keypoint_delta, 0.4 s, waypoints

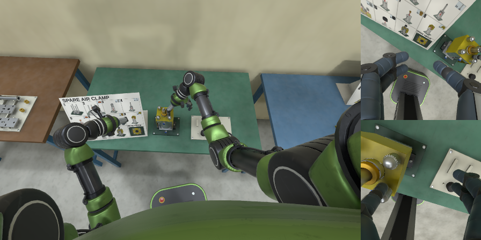R -4 811 464, 0 100 0, 91 0 40, 104, tips 0 -63 145, 12 58 146, -12 58 147. L -274 660 301, -6 92 40, 88 -14 46, 39, tips 0 29 146, 12 -27 146, -12 -28 146. Base. Camera 1001, 0 89 45, 100 0 0

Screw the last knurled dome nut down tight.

R503501470507499502496499499t500505501i500501500m500500500 L503499499503499501495500497t500500500i500500500m500499500 B500500500
